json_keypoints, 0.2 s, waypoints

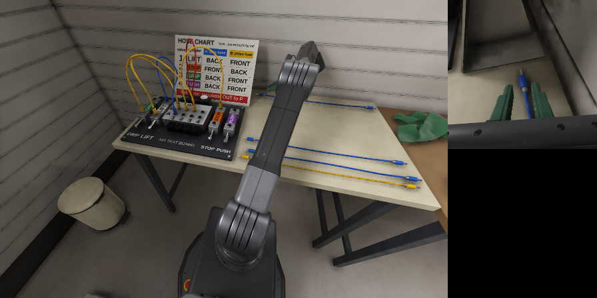R 790 -34 54, 10 76 -65, 99 -13 0, 26. Base. Head 13 48. Camera -91 17 507, 65 15 -74, 23 -97 0
{"arm": {"points": [778.1, -124.7, 131.5, 767.2, -30.9, 54.0, 813.1, -37.0, 54.0]}, "base": [0.0, 0.0, 0.000], "head": [0.228, 0.839]}

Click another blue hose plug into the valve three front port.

{"arm": {"points": [780.4, -107.0, 116.6, 770.0, -12.3, 40.0, 815.9, -18.8, 39.8]}, "base": [-0.2, -0.1, 0.000]}
